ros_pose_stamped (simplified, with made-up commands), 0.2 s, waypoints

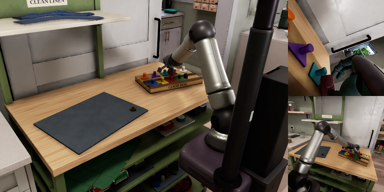R 668 -338 83, 22 -59 -78, 91 -17 39, 29, tips 15 25 124, 23 69 125, 6 69 126, -10 40 66, -21 39 59. Base. Camera -322 758 625, 67 -59 -45, -66 -75 2
pose: {position: {x: 0.6680, y: -0.3377, z: 0.0826}, orientation: {x: 0.759, y: 0.560, z: -0.090, w: 0.321}}
gripper: {position: 0.0287}
thumb: {thumb_x: 0.0145, thumb_y: 0.0252, thumb_z: 0.1244}
index: {index_x: 0.0233, index_y: 0.0688, index_z: 0.1251}
middle: {middle_x: 0.0060, middle_y: 0.0690, middle_z: 0.1256}
ring: {ring_x: -0.0099, ring_y: 0.0402, ring_z: 0.0660}
little: {little_x: -0.0214, little_y: 0.0389, little_z: 0.0593}
base: {forward: 0.0000, left: 0.0000, turn_left: 0.000}

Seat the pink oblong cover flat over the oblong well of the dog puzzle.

pose: {position: {x: 0.6714, y: -0.3424, z: 0.0710}, orientation: {x: 0.763, y: 0.545, z: -0.105, w: 0.331}}
thumb: {thumb_x: 0.0147, thumb_y: 0.0250, thumb_z: 0.1244}
index: {index_x: 0.0233, index_y: 0.0690, index_z: 0.1251}
middle: {middle_x: 0.0060, middle_y: 0.0692, middle_z: 0.1257}
little: {little_x: -0.0211, little_y: 0.0390, little_z: 0.0592}
